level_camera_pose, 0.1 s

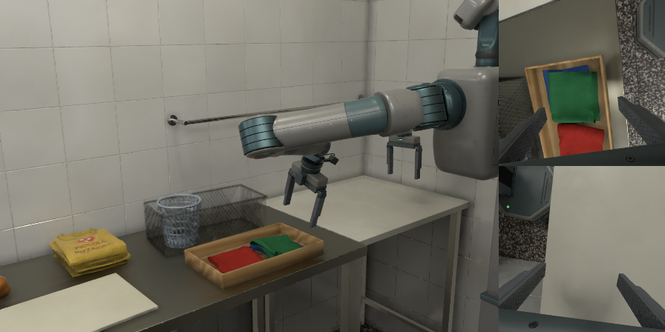R 647 543 2027, 2 100 -3, -59 4 81, 126. L 155 542 1555, -18 95 26, 56 31 -77, 126. Base. Camera 710, -1 24 97, 100 2 0
R662636757502600497441504581126 L539635639482595526556531423126 B500500500

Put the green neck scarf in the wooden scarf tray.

done
